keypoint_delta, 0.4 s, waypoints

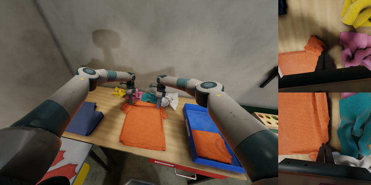R 169 646 548, -4 98 -21, 42 21 88, 4. L -80 645 590, -3 98 -21, 16 21 96, 3. Base. Camera 676, 0 65 76, 100 0 0

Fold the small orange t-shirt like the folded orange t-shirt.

R500503500503501504499499496 L499502500499500497501502505 B500500500
